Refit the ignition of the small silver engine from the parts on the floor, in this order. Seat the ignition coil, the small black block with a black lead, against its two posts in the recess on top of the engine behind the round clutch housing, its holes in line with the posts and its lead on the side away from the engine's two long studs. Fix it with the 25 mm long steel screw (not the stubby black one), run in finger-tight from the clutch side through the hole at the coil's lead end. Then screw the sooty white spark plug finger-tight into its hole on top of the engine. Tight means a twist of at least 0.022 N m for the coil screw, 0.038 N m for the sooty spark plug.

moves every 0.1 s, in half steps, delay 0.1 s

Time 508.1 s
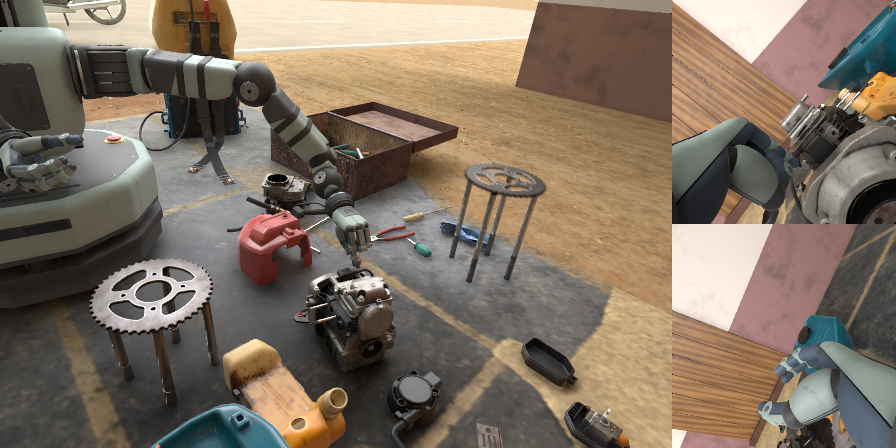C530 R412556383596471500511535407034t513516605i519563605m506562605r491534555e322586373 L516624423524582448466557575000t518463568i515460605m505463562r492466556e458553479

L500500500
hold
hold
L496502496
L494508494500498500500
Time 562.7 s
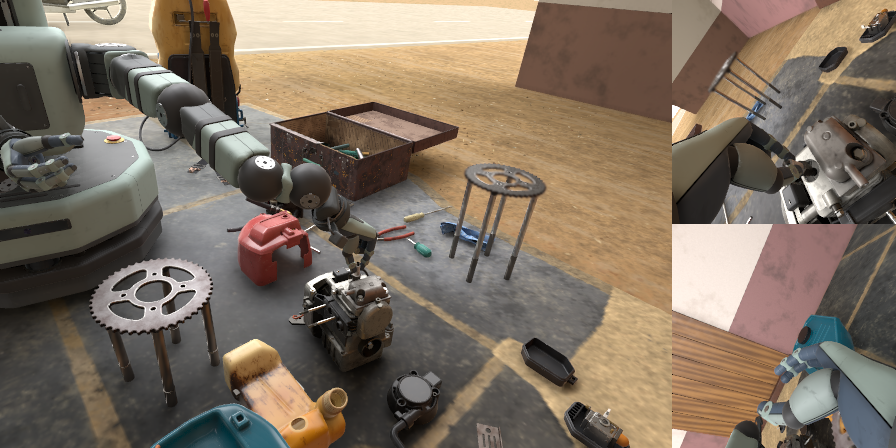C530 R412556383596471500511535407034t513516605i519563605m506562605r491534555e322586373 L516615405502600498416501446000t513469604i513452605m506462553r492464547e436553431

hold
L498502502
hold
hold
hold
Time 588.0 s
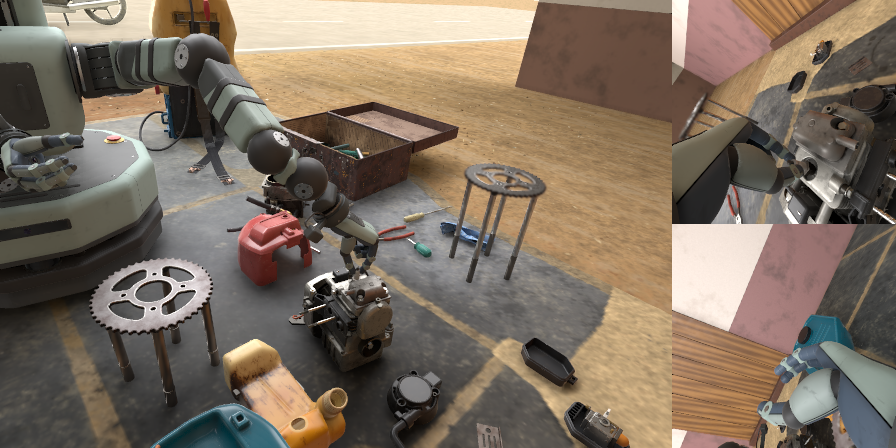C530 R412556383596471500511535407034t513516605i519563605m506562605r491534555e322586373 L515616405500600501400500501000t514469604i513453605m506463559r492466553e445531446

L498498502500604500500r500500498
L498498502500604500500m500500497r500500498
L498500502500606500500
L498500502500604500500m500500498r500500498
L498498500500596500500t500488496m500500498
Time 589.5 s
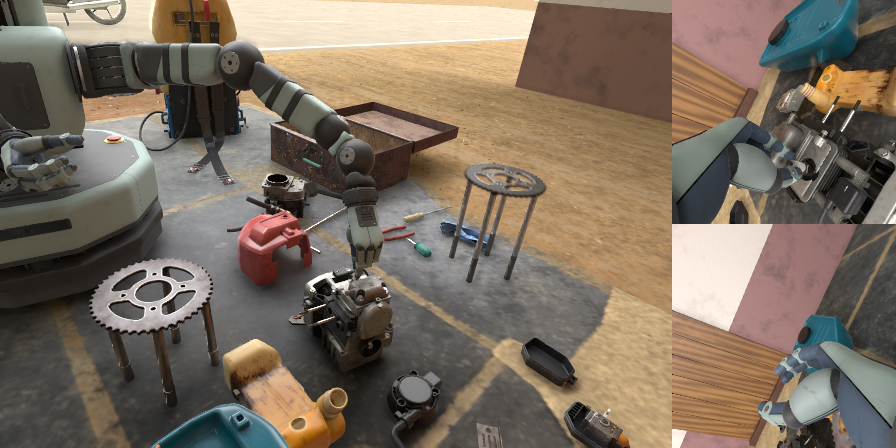C530 R412556383596471500511535407034t513516605i519563605m506562605r491534555e322586373 L515615405500600500466500594002t511470604i515450606m506462553r492465548e455539464

L500496504500396498500e478446473
L500496504500394498500t501502500i500498500
L500494504500394498500
L500494502500392498500
L500496502500394498500t500501500i499499500m500501502r500501502
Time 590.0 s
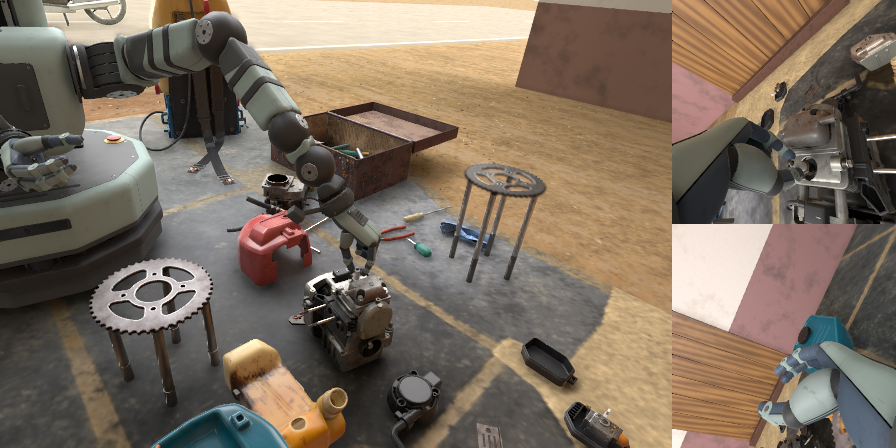C530 R412556383596471500511535407034t513516605i519563605m506562605r491534555e322586373 L516615405500600499401500516005t512472604i515448606m506462553r492465548e447528450

L496496500500408500500t500501500m500500505r500501505
L496496500500428500500t500501500i498500500m500500505
L498496502500438498500m500500505r500500505e462586436
L498498500500446498500i499500500m499500504e465596450
L494494494500470498500m499500502r500500503
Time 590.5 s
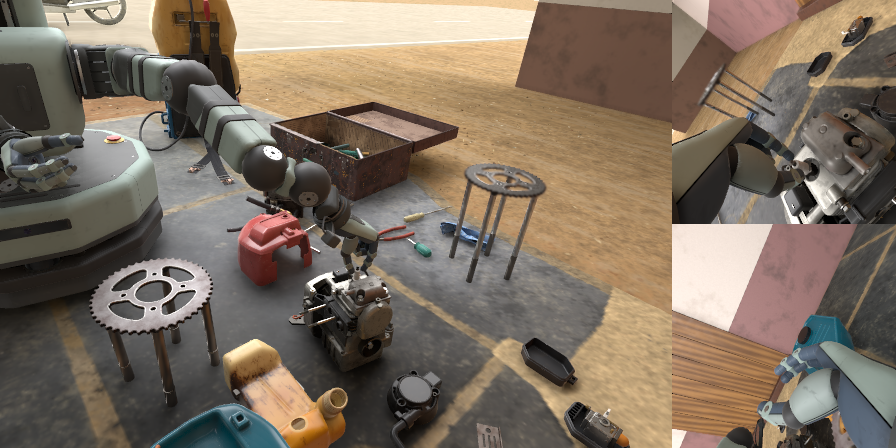C530 R412556383596471500511536407034t513516605i519563605m506562605r491534555e322586373 L516616406500600500414500449006t512473604i513448606m506463559r492466554e437549431

Lm500500502
hold
hold
L500500502t500497500i500505500m500501502
Lt500495500i500506500
L498500502i501507500
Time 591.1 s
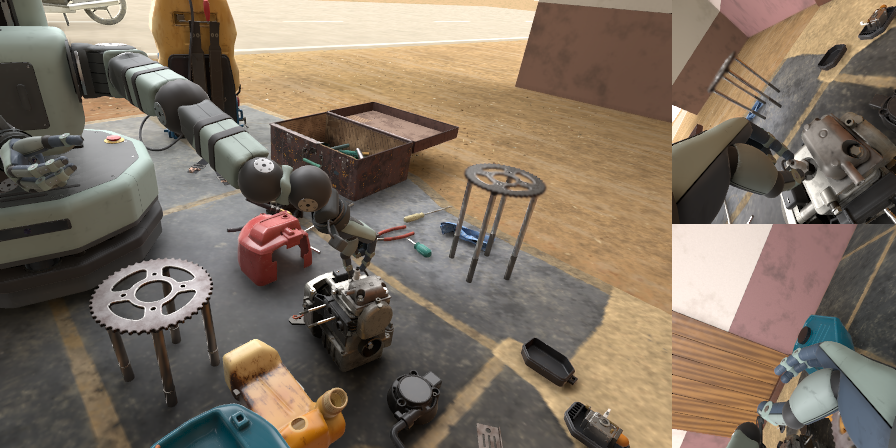C530 R412556383596471500511535407034t513516605i519563605m506562605r491534555e322586373 L515615405501600500416501446005t512473604i513448606m506463561r492466555e436552430

L498500502500502500500t500496500i500501499
L500500504500522502500t501499500i501505499
L500500504500542502500t501494498i502510497m500500499r500500499e528428536
L498498502502552500500t501488495i502514495m500500497r500500497
L500498500502560498500t501485494i503516493e536436562
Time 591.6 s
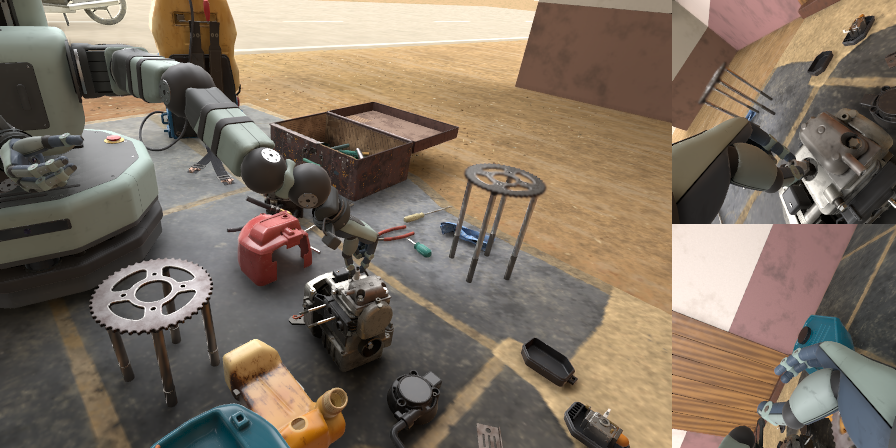C530 R412556383596471500511535407034t513516605i519563605m506562605r491534555e322586373 L515616406500600500406500465000t513470605i514452606m505464562r492466555e441539437

L500498500500578498500m500500497
L500498500500594500500t500486495m500500497r500500498
L498498500500602500500i500515494r500500498
L498498502500606500500t503486495m500500497r500500498
L498498502502604500500
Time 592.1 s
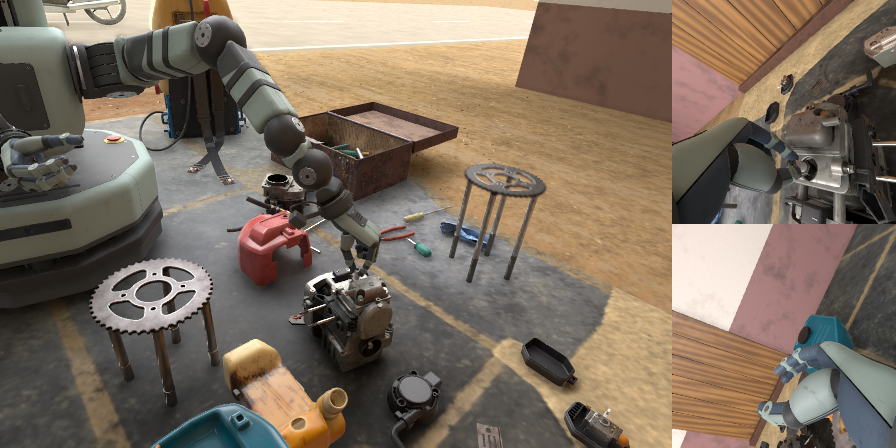C530 R412556383596471500511535407034t513516605i519563605m506562605r491534555e322586373 L515616405500600500411501545000t510468604i516453606m505464558r492466551e451527459

L498498502502602500500t506487495m500500497r500500498
L498498500500596500500
L496498500500592500500
L496498502502562500500m500499498r500499498
L498498504502526500500
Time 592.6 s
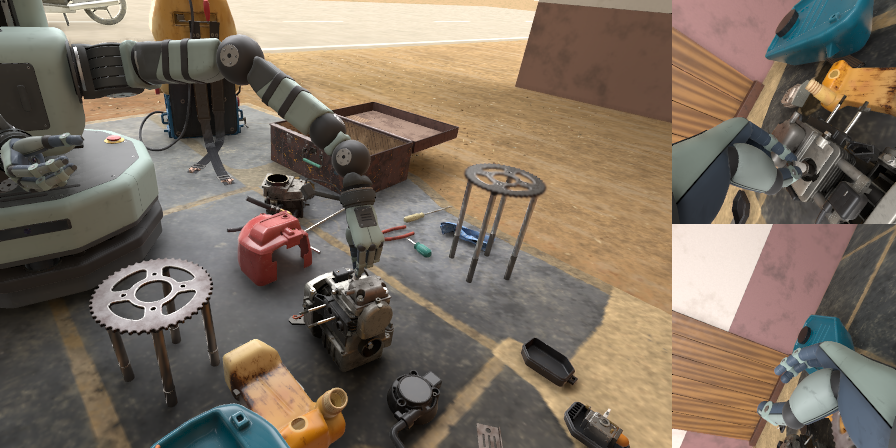C530 R412556383596471500511536407034t513516605i519563605m506562605r491534555e322586373 L515616405501600499479501598000t511469604i514453606m506464554r492466549e455543464

hold
hold
L496496502t505488496i502514494r500499499
L496496502500492502500t502495499i500507498
L496496500500460502500t500501500i499500500r500500501
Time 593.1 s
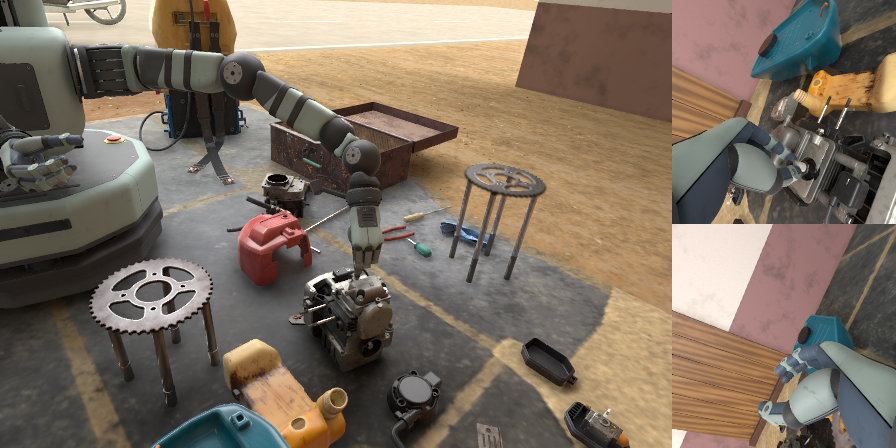C530 R412556383596471500511536407034t513516605i519563605m506562605r491534555e322586373 L515616405501600500485500599000t512468604i515452606m506463553r492465547e455543464

L498496500500426502500i499500500r500501501
L498496504500406500500t501501500
L500496504500394500500i500499500
L502496504502394498500t501502500i500499500e477472455
L500498504502394498500t500503500i500497499
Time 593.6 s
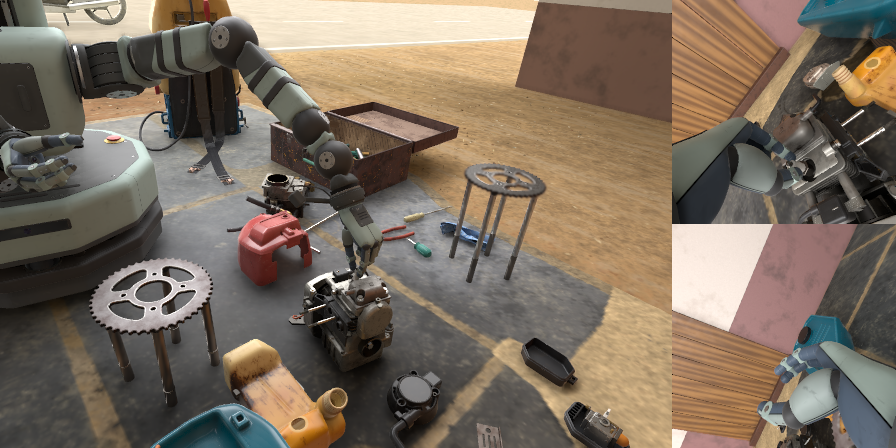C530 R412556383596471500511535407034t513516605i519563605m506562605r491534555e322586373 L515615405499600499420500560002t511470604i514450607m506463553r492465548e450527459

L498496502500396500500
L498496500500394500500t500501500
L498496500500410500500m500501504r500501503
L496498500500430500500t501500500i499499500m500500505r500501505
L498498500500442500500t501501500i499500499m500500506e462588434
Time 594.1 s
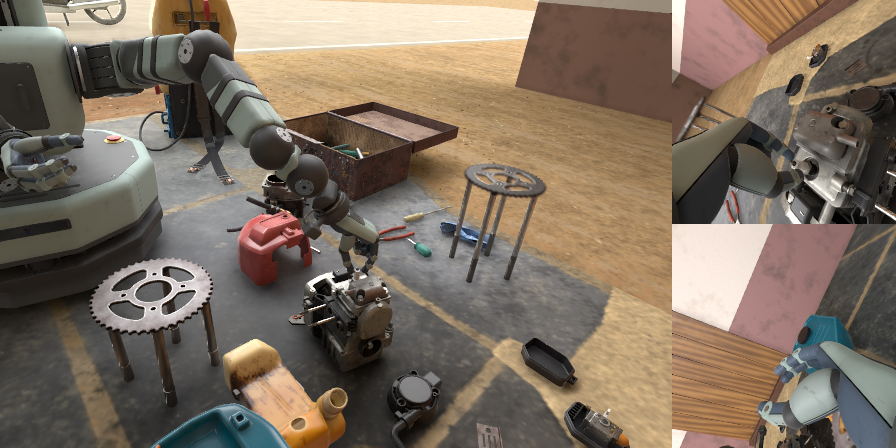C530 R412556383596471500511536407034t513516605i519563605m506562605r491534555e322586373 L515615406500600500403500474006t511473604i514447606m506463555r492466549e441539438

L498498498500446498500m500500502r500500504e463600446
L494496492500468498500m500500502r500500503
L492498494500490500500m500500502
hold
Lm500500502
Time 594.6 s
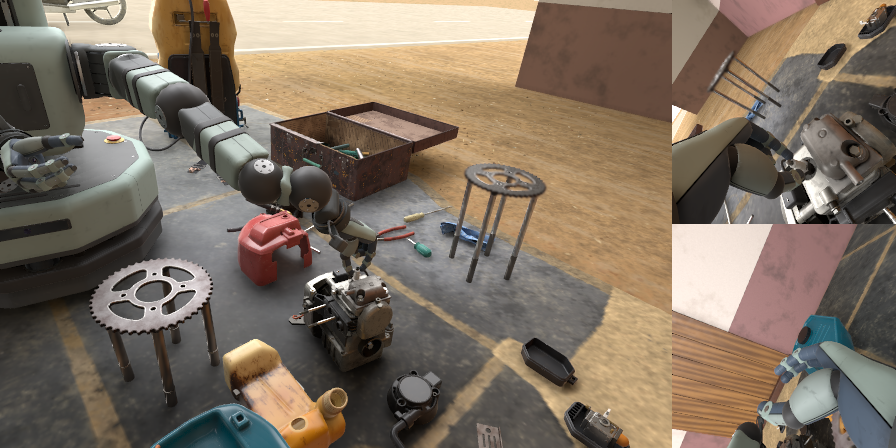C530 R412556383596471500511535407034t513516605i519563605m506562605r491534555e322586373 L515615405500600500416500446007t512474604i513447605m506463560r492466555e436553430

Li499499500m500500502
L500498502t501496500i500503500
L500500502
hold
L498498502500502500500t500497500i500503500
L500498506500518500500t500497500i500498500
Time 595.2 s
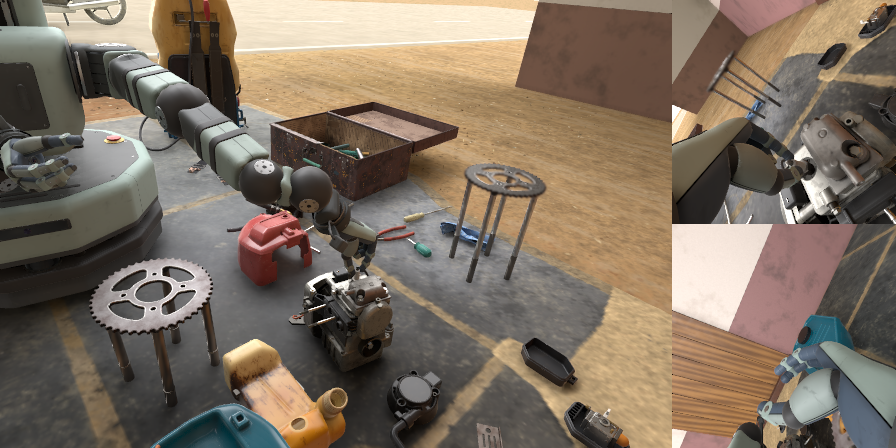C530 R412556383596471500511535407034t513516605i519563605m506562605r491534555e322586373 L515616405500600500416500446002t513470604i513449605m506463562r492466555e436553431

L502500506500540500500t500497500
L498498502502550500500t500497499i501503499
L498498500502556498500t500491497i501510498m500500498r500500498e533430560
L502498500500574498500t501487495i502514496m500500497
L502496500500594500500r500500497
